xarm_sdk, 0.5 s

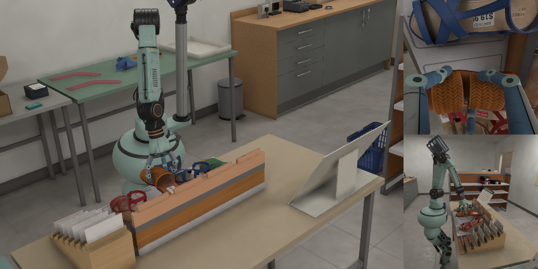R 279 -150 137, 25 -1 -97, 81 -55 21, 79, tips 0 -48 147, 21 10 144, -61 36 146. Base. Camera 1659 -1024 1049, -72 55 -42, 63 77 -6
arm.set_servo_cartesian([278.6, -150.0, 137.3, 167.5, -7.5, 57.6])
arm.set_gripper_position(470)
arm.move_thumb(0.0, -47.5, 146.8)
arm.move_index(21.5, 10.1, 143.9)
arm.move_middle(-60.6, 36.1, 146.2)
base.move(0.0, 0.0, 0.0)

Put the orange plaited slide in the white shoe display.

arm.set_servo_cartesian([278.0, -156.1, 86.7, 167.8, -7.1, 65.5])
arm.set_gripper_position(379)
arm.move_thumb(-2.0, -42.5, 146.0)
arm.move_index(6.2, 17.1, 138.8)
arm.move_middle(-26.5, 16.1, 145.2)
base.move(-0.1, -0.2, 0.0)
